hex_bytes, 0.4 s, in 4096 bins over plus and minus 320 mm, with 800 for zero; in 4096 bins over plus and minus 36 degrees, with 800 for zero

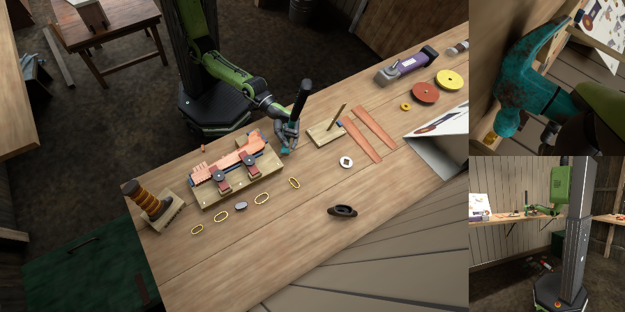R 169 720 382, 2 15 -99, 100 7 3, 0, tips 15 44 120, 17 62 125, 7 40 67, -9 39 59. Base. Camera 1623, -1 90 43, 100 1 0

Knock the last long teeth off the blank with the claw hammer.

7BA7F47F57FA7E9825FED8248F177483070A76F80080780A80180480B800800800
